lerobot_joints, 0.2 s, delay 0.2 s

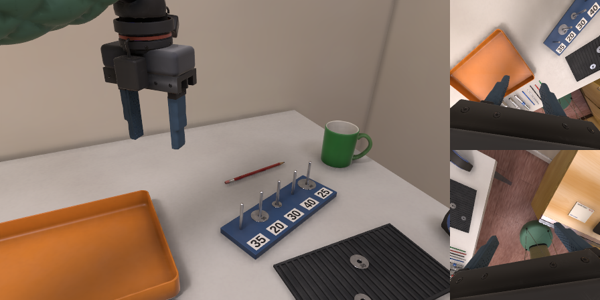R joints 107 27 -84 109 -71 98 -96, 640 38 303, 0 0 -100, 0 -100 0, 110. L joints 4 98 7 103 101 -99 19, 594 693 233, -1 -1 -100, 8 -100 1, 60. Torso joints 532. Camera 283 407 441, 76 43 -49, 49 -87 0
{"right_j1.pos": 107.2, "right_j2.pos": 26.9, "right_j3.pos": -83.6, "right_j4.pos": 108.8, "right_j5.pos": -71.0, "right_j6.pos": 98.0, "right_j7.pos": -95.9, "right_grip.pos": 100, "left_j1.pos": 4.0, "left_j2.pos": 98.4, "left_j3.pos": 6.9, "left_j4.pos": 103.4, "left_j5.pos": 101.1, "left_j6.pos": -98.8, "left_j7.pos": 19.2, "left_grip.pos": 55, "t1.pos": 532.1}

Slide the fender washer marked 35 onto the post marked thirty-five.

{"right_j1.pos": 107.3, "right_j2.pos": 26.8, "right_j3.pos": -83.6, "right_j4.pos": 108.6, "right_j5.pos": -70.9, "right_j6.pos": 98.1, "right_j7.pos": -95.9, "right_grip.pos": 100, "left_j1.pos": -13.2, "left_j2.pos": 109.1, "left_j3.pos": 13.1, "left_j4.pos": 99.1, "left_j5.pos": 112.1, "left_j6.pos": -88.2, "left_j7.pos": 34.6, "left_grip.pos": 41, "t1.pos": 531.5}
